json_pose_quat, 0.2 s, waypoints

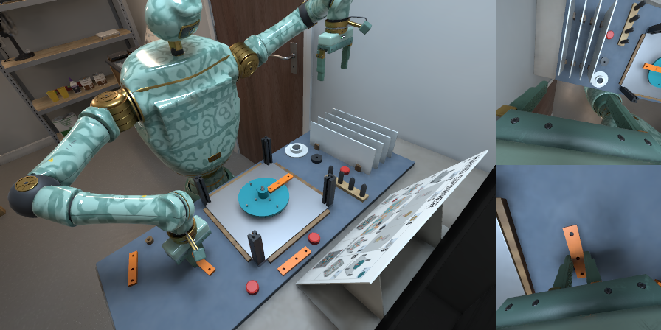R 476 -266 831, 0 0 -100, 19 -98 0, 21. L 384 393 1109, 0 0 -100, 0 -100 0, 110. Base. Camera 893 -313 1452, -65 40 -65, 62 78 -13
{"right": {"position": [0.476, -0.266, 0.831], "rotation": [0.001, 0.995, 0.097, 0.001], "gripper": 0.021}, "left": {"position": [0.384, 0.393, 1.109], "rotation": [0.000, -1.000, 0.000, 0.001], "gripper": 0.110}, "base": [0.000, 0.000, 0.000]}

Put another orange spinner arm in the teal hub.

{"right": {"position": [0.477, -0.266, 0.836], "gripper": 0.000}, "left": {"position": [0.384, 0.394, 1.108]}}
